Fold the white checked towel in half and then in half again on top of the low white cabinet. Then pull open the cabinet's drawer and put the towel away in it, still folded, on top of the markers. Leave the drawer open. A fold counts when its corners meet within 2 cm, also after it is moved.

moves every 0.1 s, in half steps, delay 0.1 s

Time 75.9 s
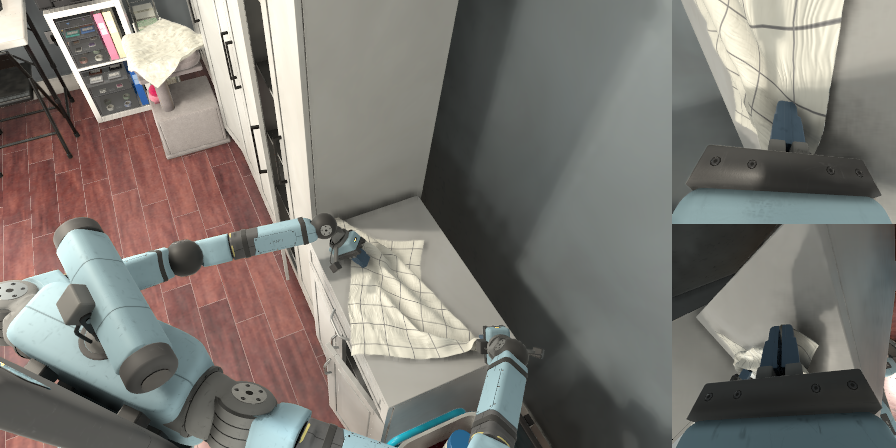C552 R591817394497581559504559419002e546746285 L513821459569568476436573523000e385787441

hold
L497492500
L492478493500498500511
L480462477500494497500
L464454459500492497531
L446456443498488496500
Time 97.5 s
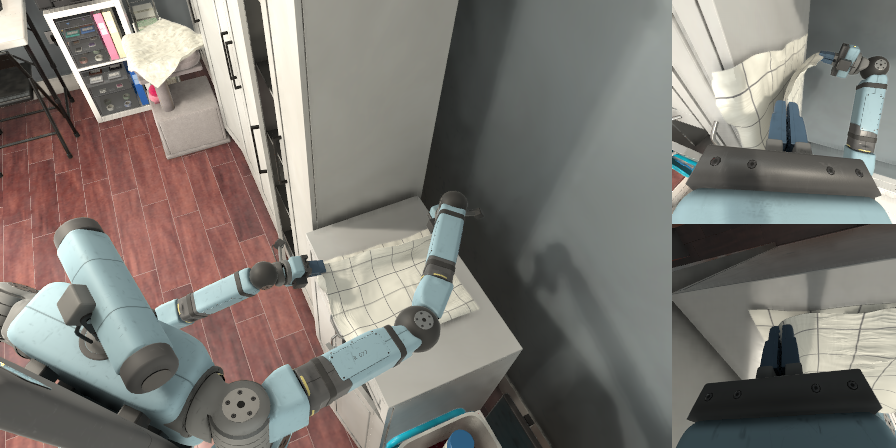C552 R566811476493598516538518409002e534759376 L479811448586535536540409494002e349834413

R487530521496500499500 L488530524492496501500
R489530519496500499500 L486528522493498499500
R490524515 L489524519493498499500e483502507
R492516512498500499500 L493518515
R498508506 L496508507497498500500
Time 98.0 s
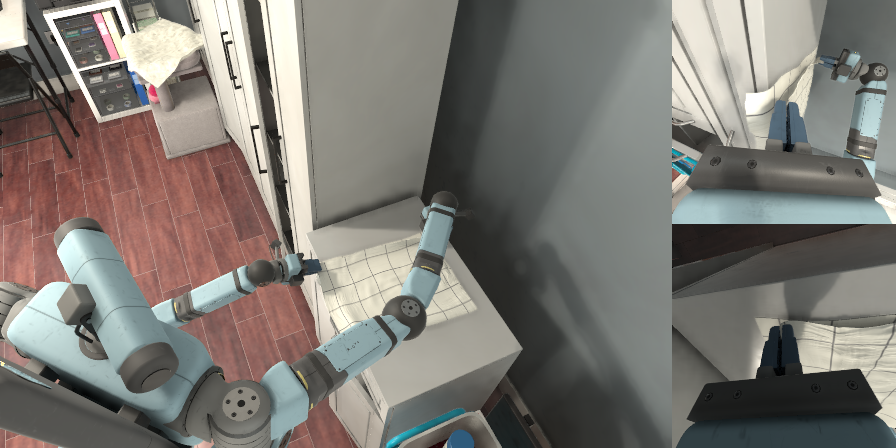C552 R563818481495599513538514409002e528762383 L476818454585538536540408501002e346835413

hold
hold
hold
L499500502
R500500500498500499510 L499500502500500500510
R497500503498500499506 L497500503500500500507
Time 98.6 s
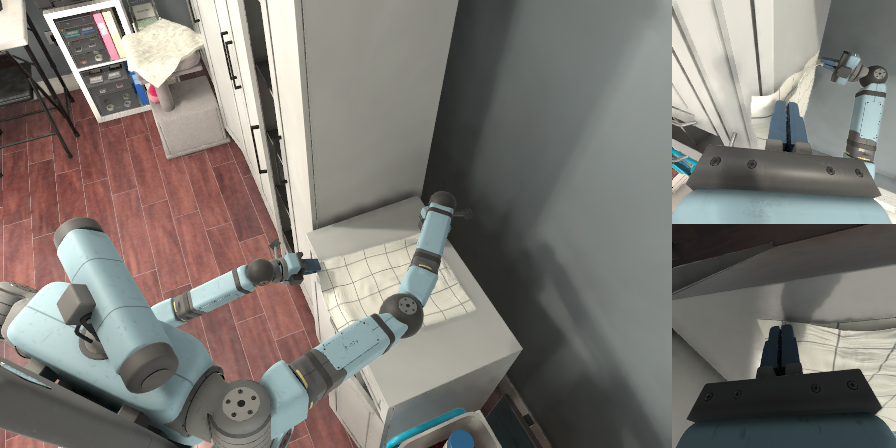C552 R563819482495599513538514409002e528762384 L476819455585538536540408502002e346835413

R498498506500500500516 L496500505500500500516
R496498507
R495498509500500500514 L499498502500500500511
R495498512 L497498497
R497496513502500501504 L491498495500500500506
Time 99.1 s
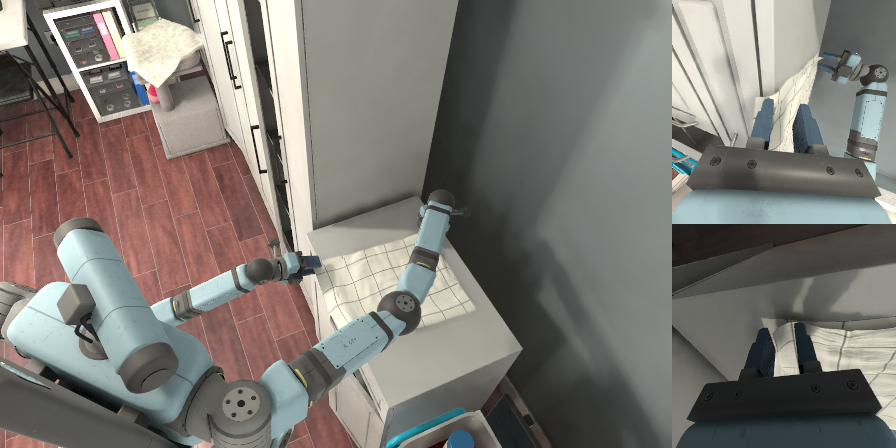C552 R562819483495599513538513409028e526762386 L475818455585538536540408502028e345835414

R493492518506500502500 L481496491
R490486521507500504507 L472496486500500500506
R488474516507500504500e503486497 L466496484
R486460509509500502509e520482483 L466494484500500500509
R487450494507498501500e533482465 L470496482
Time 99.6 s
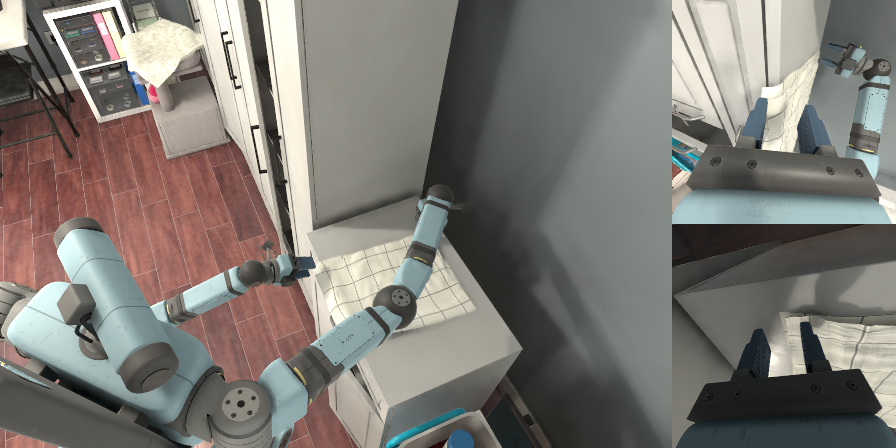C552 R559814488493598518538519409048e526759387 L468817452585538536540408502048e339838411

R481444479501494498504 L478498486498500499506
R473452455495486490500 L488500492498500496500e483502504
R463468433490476484500 L497504497495498496504e488500511
R457478415484470478500 L506504500495498496500e500500503
R455482405481468476505 L510506501495498496504e507500495
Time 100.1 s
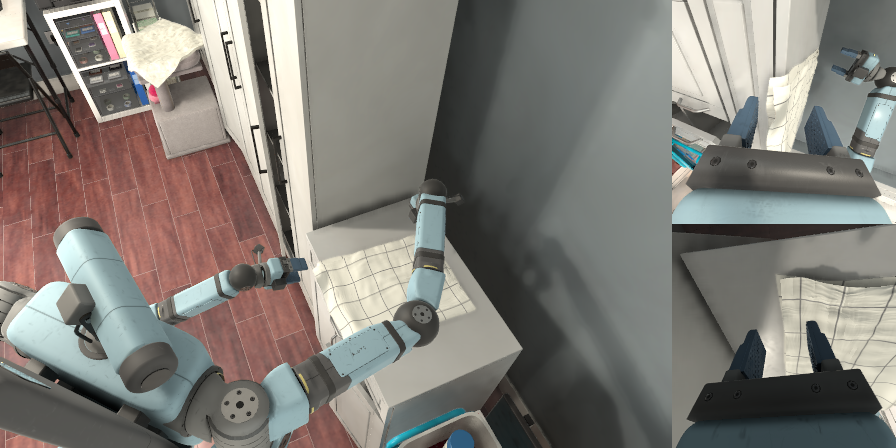C552 R553803479498599516549515414052e536755373 L464817450586537536538408504059e335839411

R453482401483468474500 L511506502494498495500e506500500
R452482403481466473500 L510504504494498495505e505498507
R453484404480466475500 L510504504494498495500e506498502
R453484404480466475503 L510506504494496495500e507498495
R449488406480466475500 L509506502e504498501
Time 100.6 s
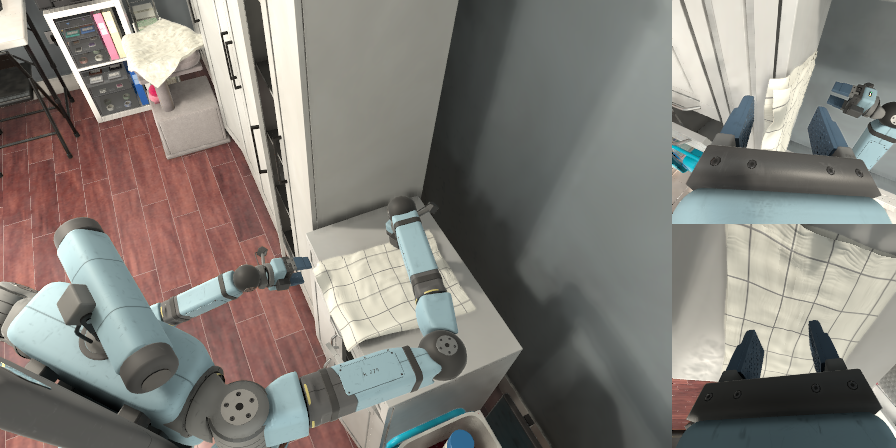C552 R539797450522597501575484435060e547748350 L467819451587534536533406511068e337838411

R447494409481468476500 L507504501497498497500e501498508
R443500413484468478500
R439508415484468478500 L502500501498500499503
R437512417484468478500e508492470
R436512418486468480500
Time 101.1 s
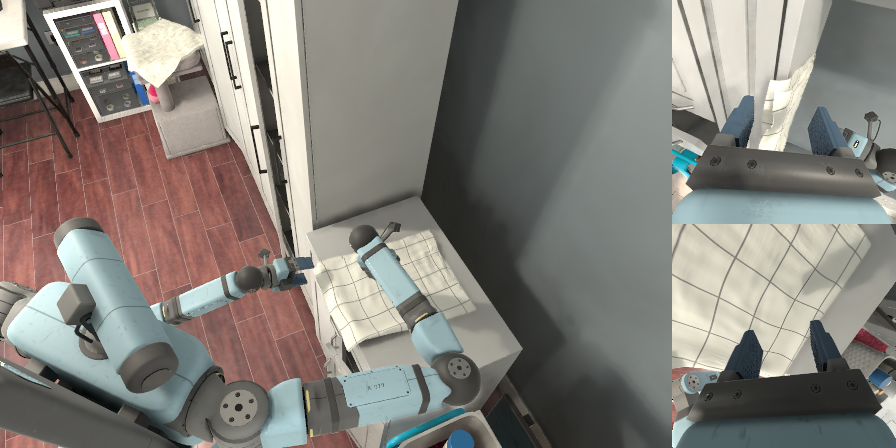C552 R523797426544590498584458465060e550746339 L469819451587534536531406513071e337838412

R436512418486468480500
R435514417486468480500
R435514420487468478500
R436516424487468478503e498504511
R444530436490466478500e494514519
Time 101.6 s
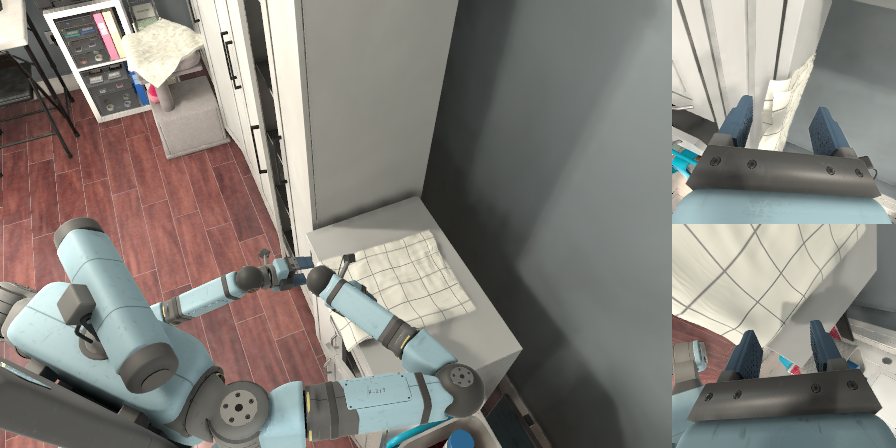C552 R505800403561579504579439496060e551747336 L469819451587534536531406513071e337838412

R454548449494464479507e493528520
R468570467499464480500e492536522
R479580484500464482500e492538522
R485564493501472487500e493528518
R491542495502482491500e496518510
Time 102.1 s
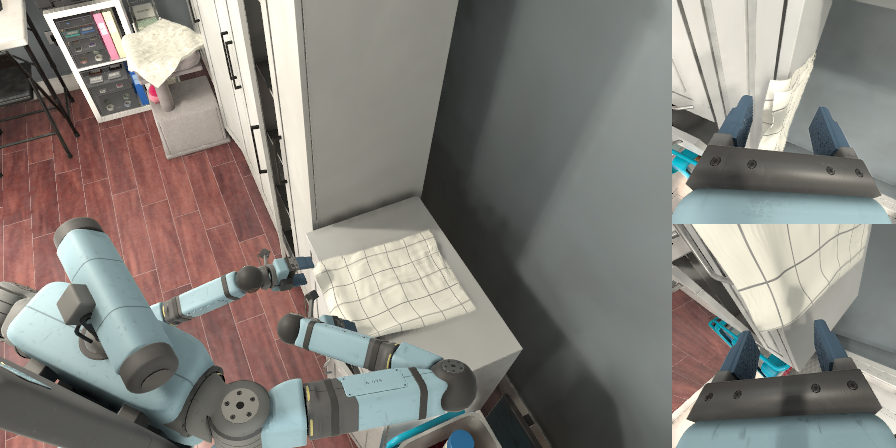C552 R495816393571566524563425522068e549756342 L469820451587534536531406513071e337838412

R496522499501492496500
R497508500500498500503
R500500500
hold
hold
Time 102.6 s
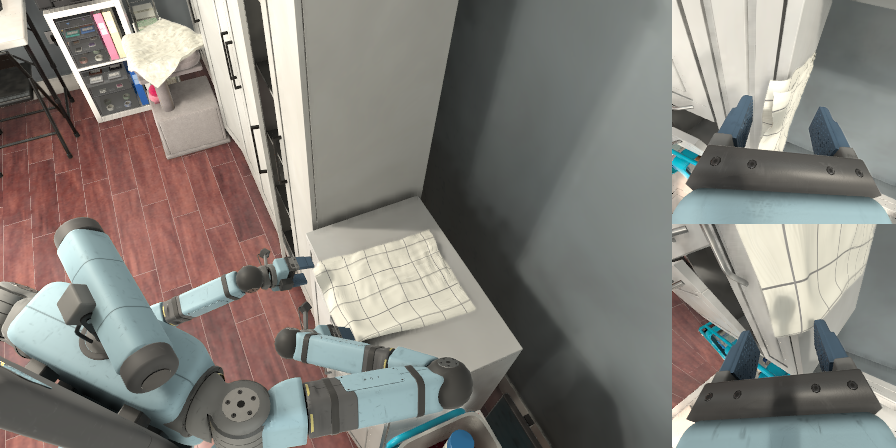C552 R494820393571564529559424525071e548757342 L469819451587534536531406513071e337838412

hold
hold
R502502507 L501502498500500500497
R506506518 L503502500500500500493
R508508528 L507502501
R511510533 L510502501501500498496
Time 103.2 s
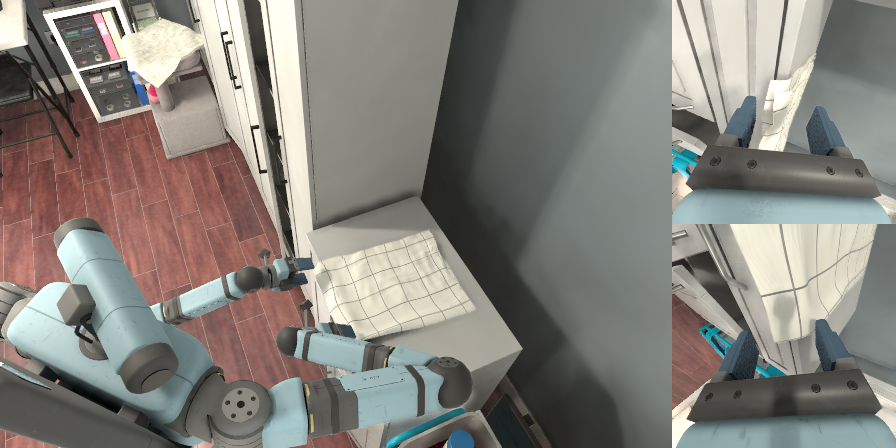C552 R495821397571564529560424525071e548757344 L469820451587534536531406513064e338838412

R514510536500498500500 L508504499
R514512536 L508504499501500498496
R511512536e494498519 L508502499
R511510536e493496520 L508504499500500500496
R511510536e496496517 L510504501e503494505
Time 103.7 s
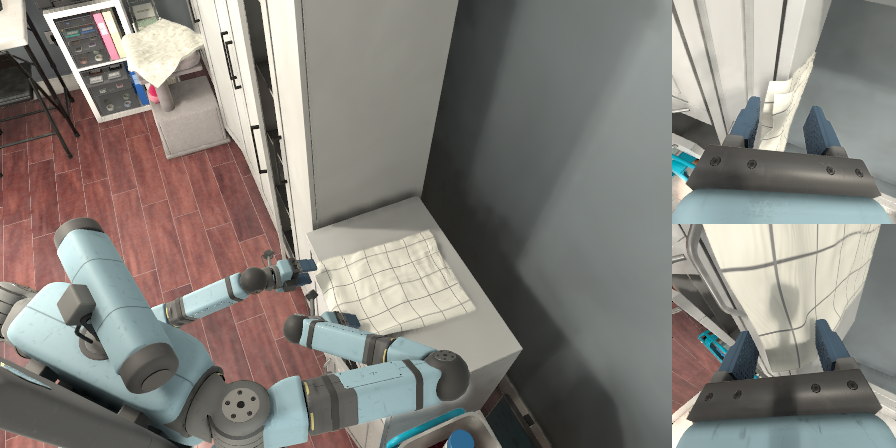C552 R499824406571564529559424525071e547757347 L472821451587532537530405512051e339838411

R511508533501500498492 L510502501501500498496e501494514
R506502524 L509502502e502498510
R501494514502500501482 L509502502500500500497e505498504
R496486505 L509500502e507496504
R496482499500500500490 L509498502500500500495
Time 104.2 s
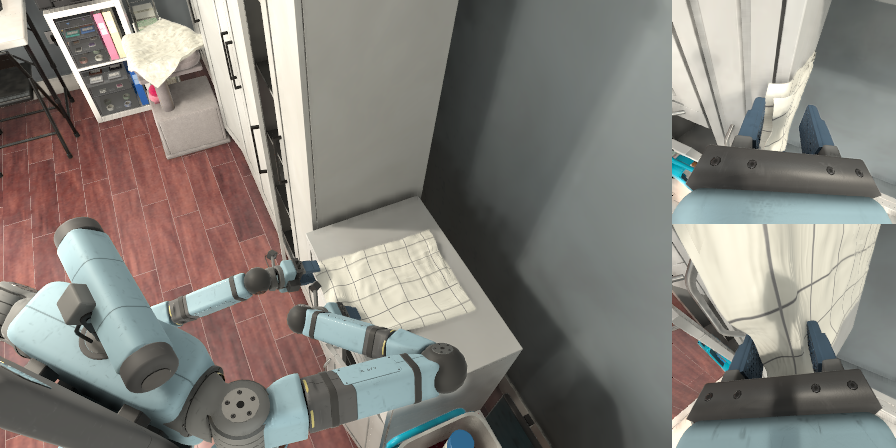C552 R500824412571564530559423524053e546756350 L475821451587532537529405512044e341836413

R494482498 L510498504
R493484496500500500484 L509500505500500500476
R493490496 L503502503
R493498496500500500490 L498504499500500500482
R493502499500500500491 L497506497
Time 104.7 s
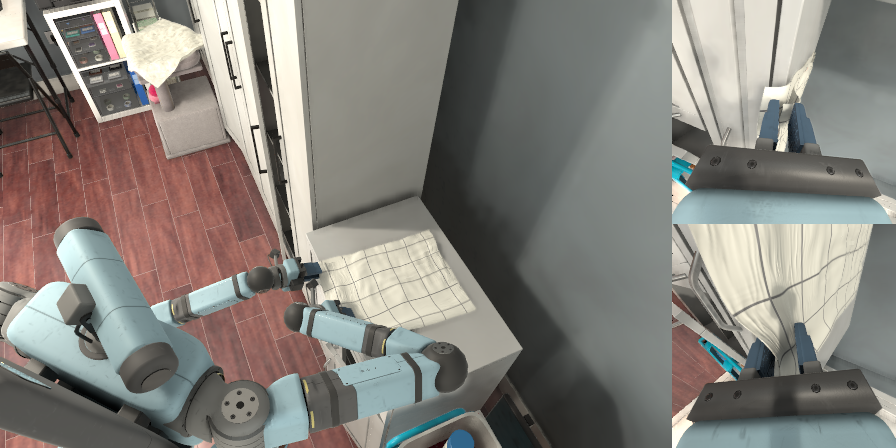C552 R498821411571564530559423525017e546755351 L476821452587532537529405512002e342836413

R496504499
L498504499
L498502499500500500500
hold
hold
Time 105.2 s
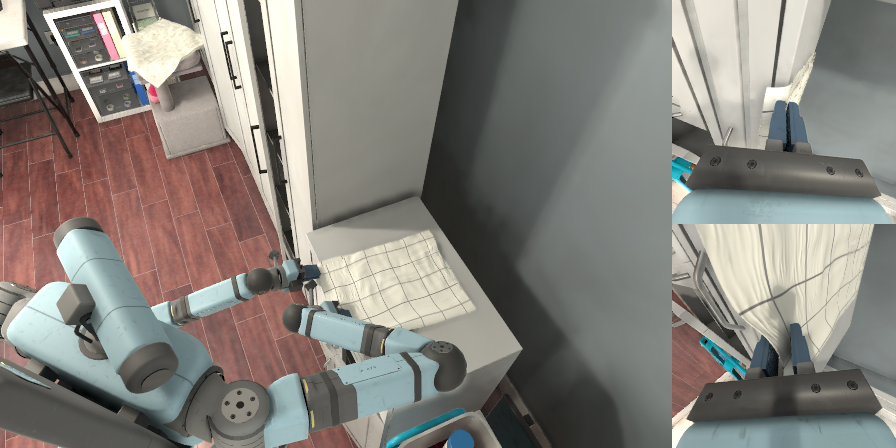C552 R498821411571564530559423525018e546756351 L476822452588531537529405512002e342836413

hold
R498500499500500500497
R498500499500500500509
hold
R500500500500500500497
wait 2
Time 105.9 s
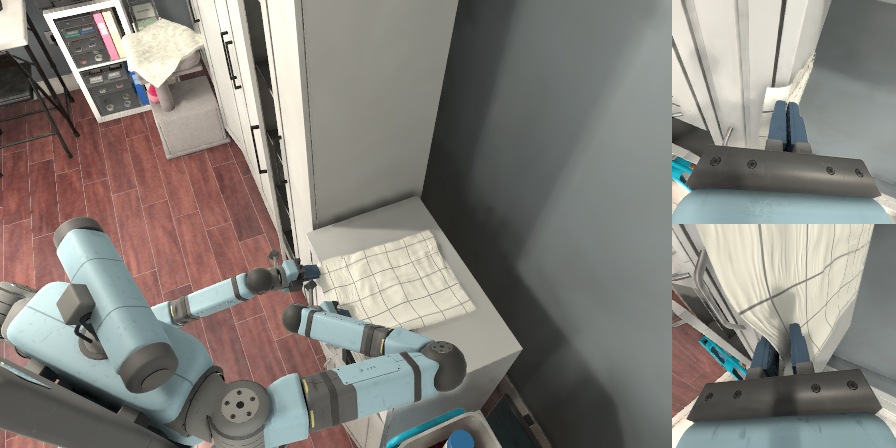C552 R497821411571564530559423525017e546756351 L476822452588531537529405512002e342836413

hold
R500500500500500500497
hold
R500500500500500500497
hold
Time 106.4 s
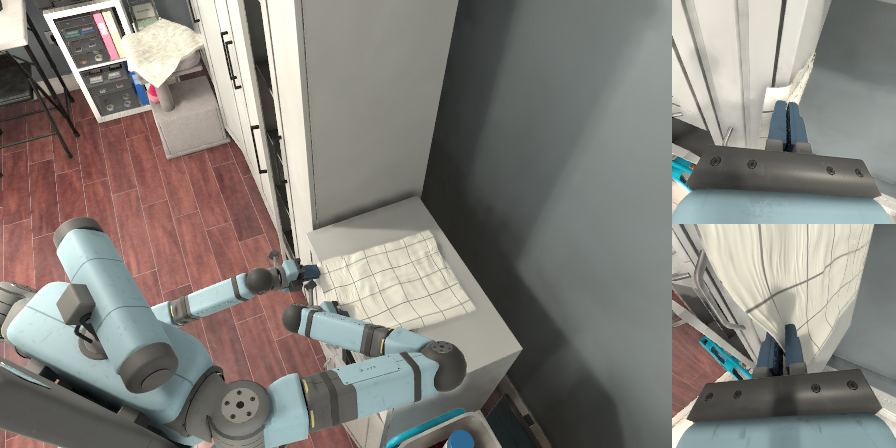C552 R497821411571564530559423525004e546756351 L476822452588531537529405512002e342836413

hold
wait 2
R499502502
hold
R500502500
R498502499
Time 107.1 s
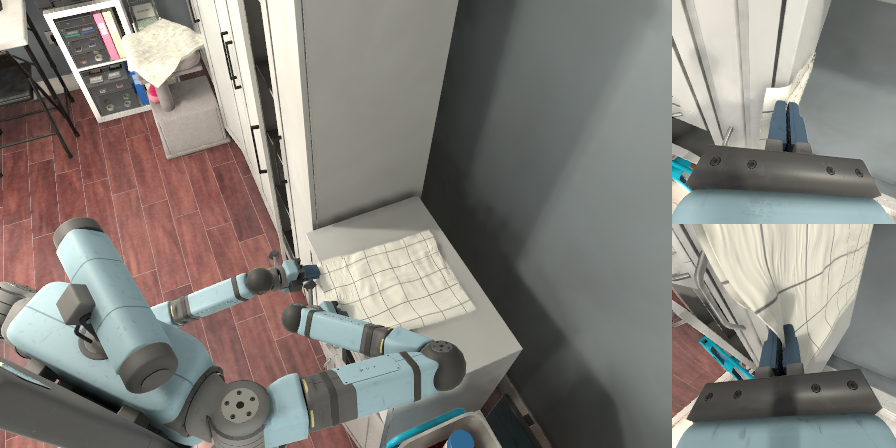C552 R497821411571564530559423525004e546756352 L476822452588531537529405512002e342836413

hold
hold
R501502498
R502502494
R505502488
R507502482
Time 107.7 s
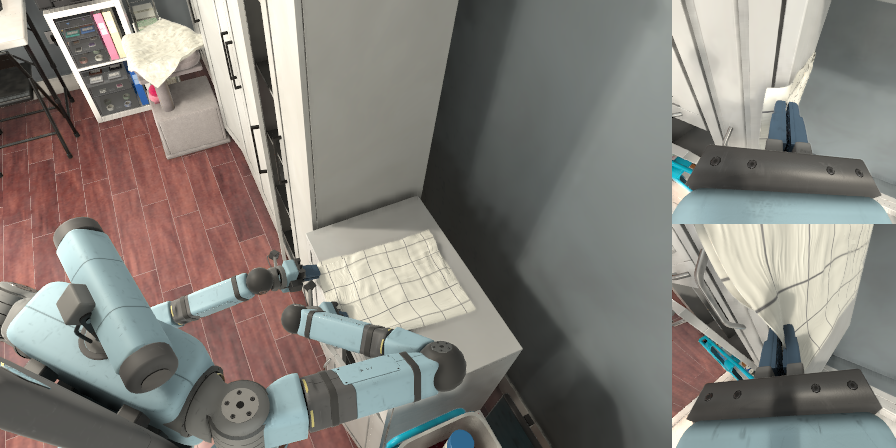C552 R497821410571564530559423525004e546756350 L476822452588531537529405512002e342836413

R509502481
R510502479
R510502477
R511502475 L499502504
R511504475
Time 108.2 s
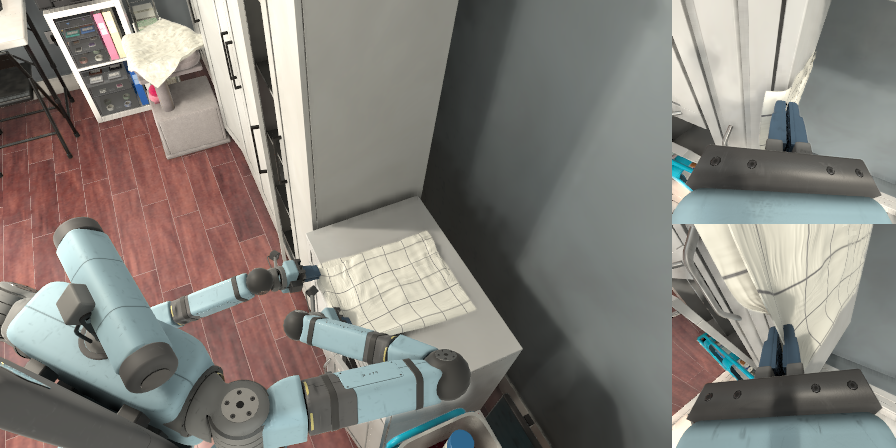C552 R499821405571564530559423525004e548756345 L476822451588531536529405512002e342836413

R512504474
R512502474 L496502510
R511502478
R510502479e506490484
hold
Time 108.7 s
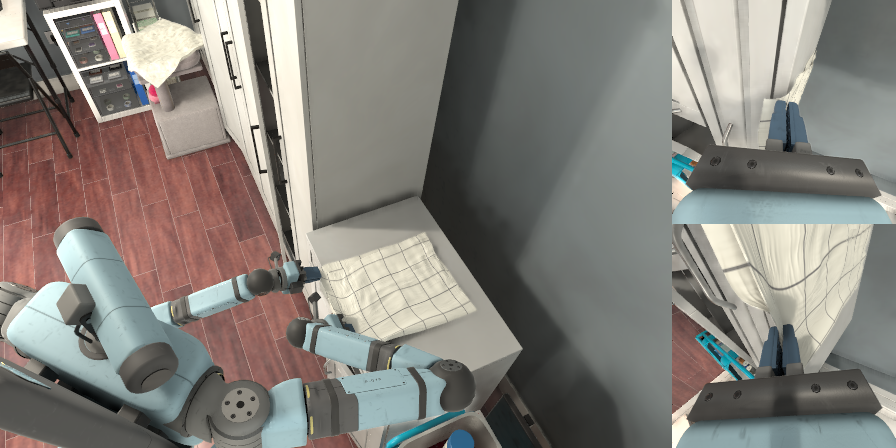C552 R501821401570564531559423525003e549754340 L476822450588531535529405512002e342836413

R506502490
hold
hold
R500500500500500500500
hold
hold
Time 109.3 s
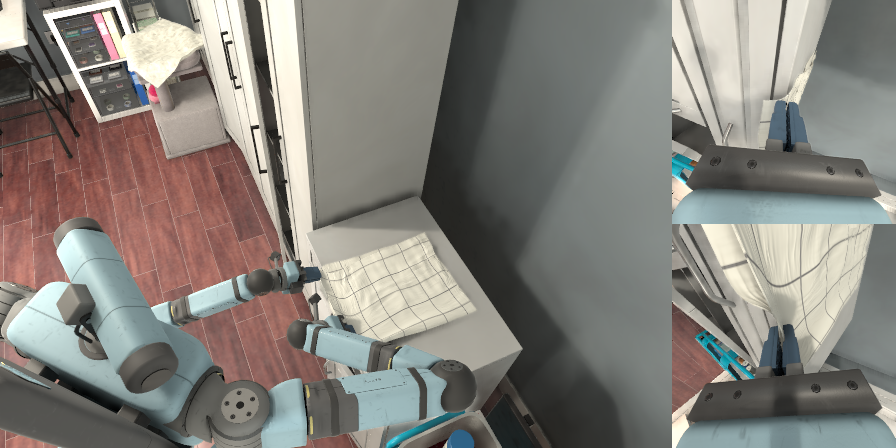C552 R500821401570564532559423525003e549754340 L476822450588531535529405512002e342836413

hold
R505502494498502499508
R506502490497504500500
R508502488497504500500
hold
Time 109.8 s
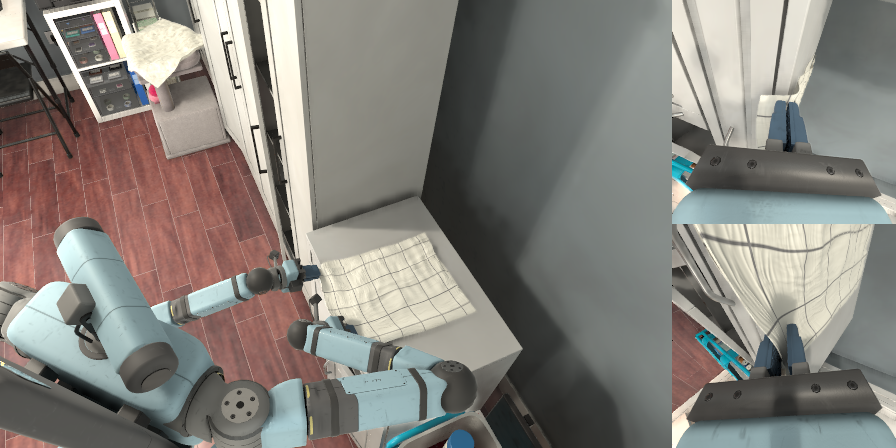C552 R501821399570564530559423525011e549754339 L476822452588531537529405512002e342836413

R501500498
hold
R500500500498500499503
hold
R500500500500500500500
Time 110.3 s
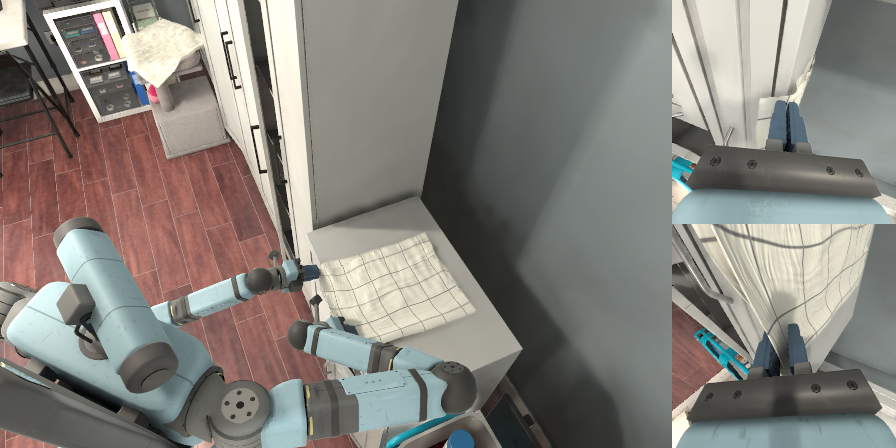C552 R502821399571564530559423525014e549754339 L476822452588531537529405512002e342836413

hold
hold
hold
hold
R503498497500500500504 L500488500
R505498494500500500514 L500474500
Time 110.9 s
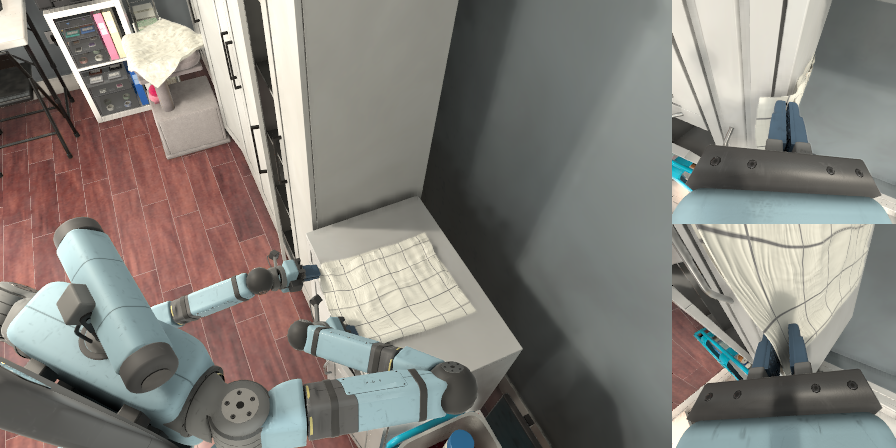C552 R502821399571564530559423525016e550754339 L476821452588531537529405512002e342836413

R508498491 L498460499
R511498491500502500506 L497450497
R509498489 L498454499e507492514
R508498488 L498468499500500497500e505494512
R507498485 L496498502
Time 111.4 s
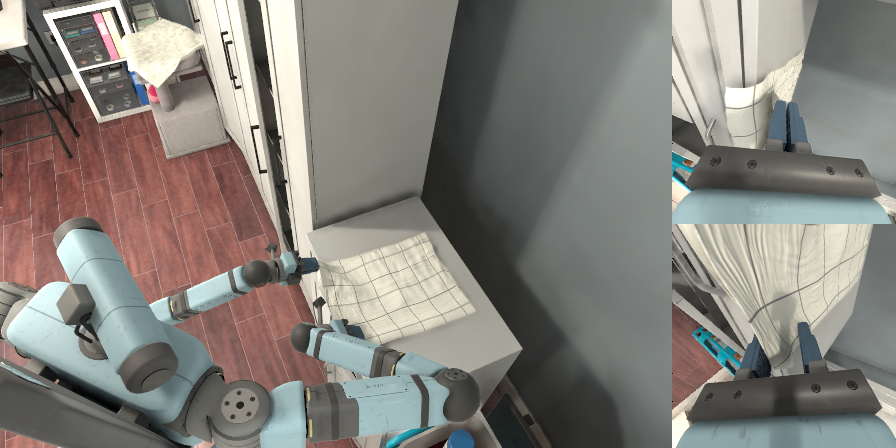C552 R504820396571564529559423525034e550753334 L475810451588531537529405512002e344835416

R507498485500500500497 L496524502
R506500484 L495538503
R505500485500500500495 L495542503
R503502487 L495538503
R502502489500500500489 L497530503
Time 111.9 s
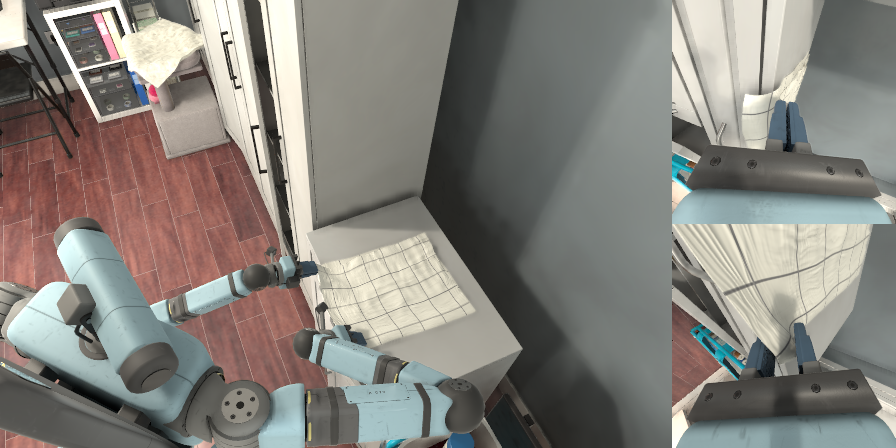C552 R506820392571564529559423525026e551753329 L474819452588530537528405512002e341837413

R499502492 L499518502
R495504496500500500491 L500508500
R494504498500500500491
R496504499500500500493 L500500500500500500510
R497504497 L500498500500500500508
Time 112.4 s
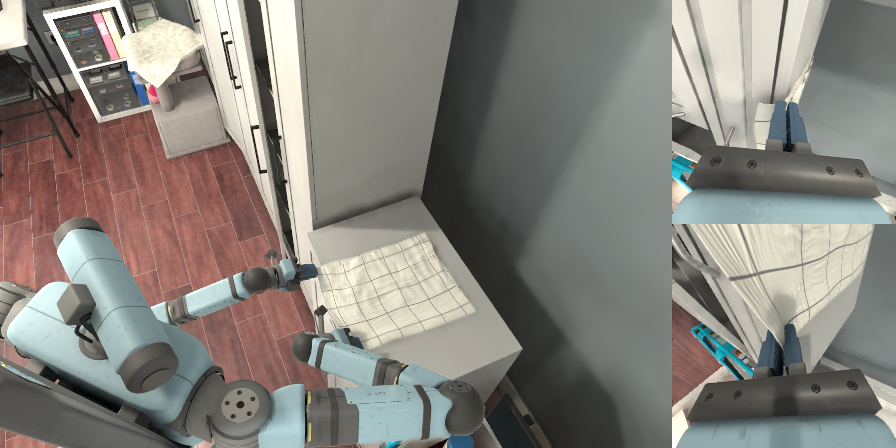C552 R505821391571564530559423524003e551753329 L474822452588530537528405512002e340837412

R497506497 L500498500500500500525
L500496500
L497494497500500500540
L490496494500500500527
L485502490501500498528e481504497
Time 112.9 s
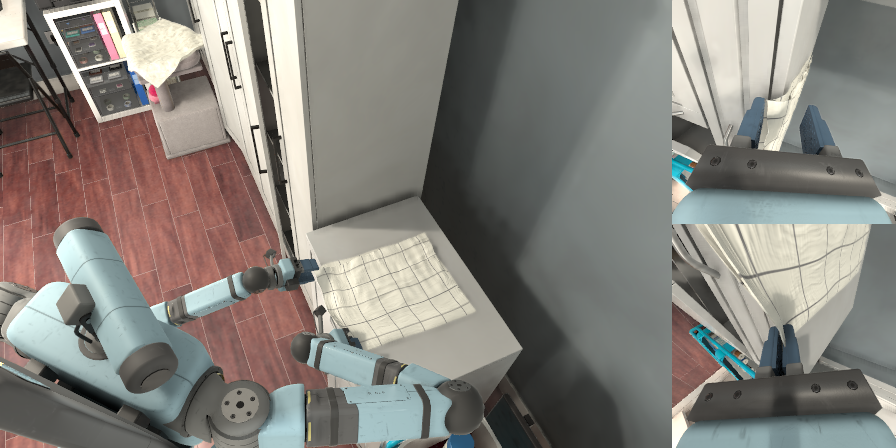C552 R504820391572563530558422524003e551754329 L472820451588530537528405512051e339837412

L495514493502500494500e487506494
L511524499502500491508e495502496
L523522504504500493500e507498501
L526512509
L531506511500500497500
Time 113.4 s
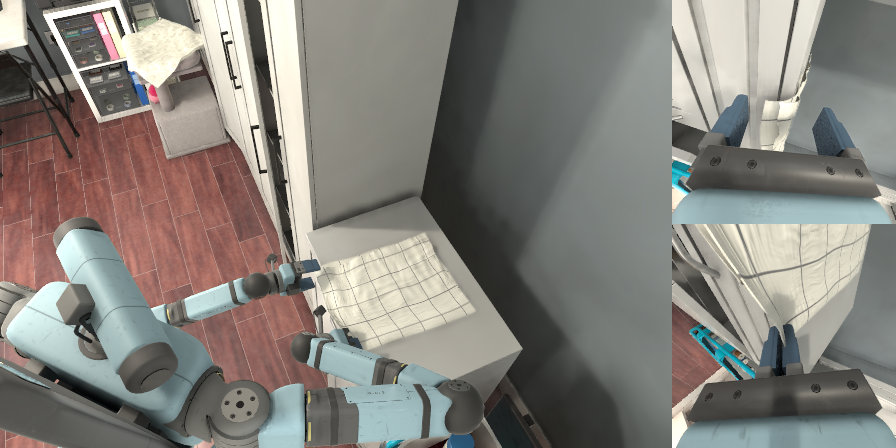C552 R504820391572563530558422524003e551754329 L475825451589525538523403509080e339837412

L531500511
L525500511
L519500509
hold
hold
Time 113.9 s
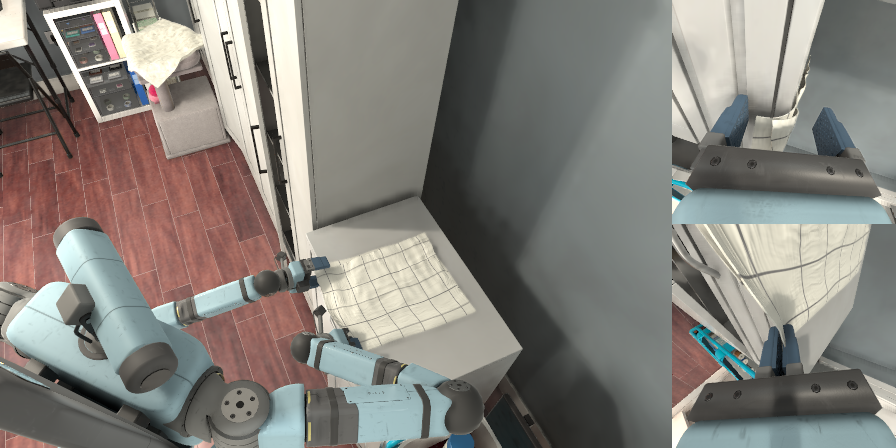C552 R504821391572563530558422524003e551754329 L481825454590524537522403510080e345836413

L500500500
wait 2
L501498498
L500494497
L498488496502500501500
L494486495502500501497
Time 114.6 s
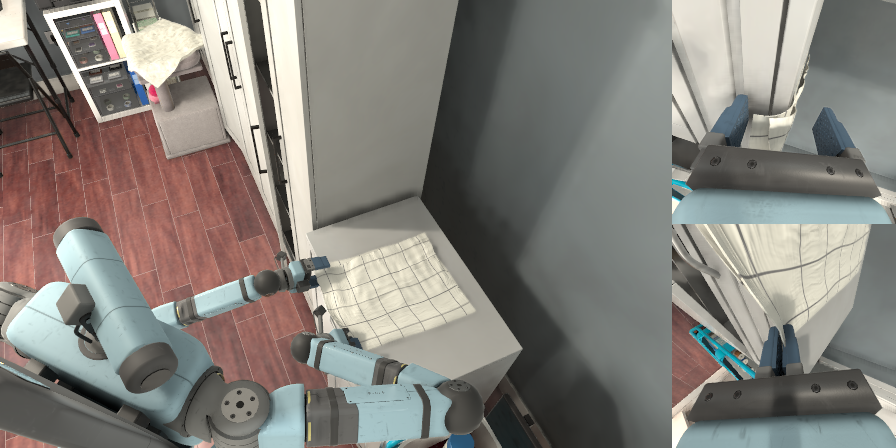C552 R504820391572563530558422524003e551754329 L481823453590524538522403509080e345836412

L490486494
L488486492
L488488495497500503477
L490490496498500506460
L494498498496500507468
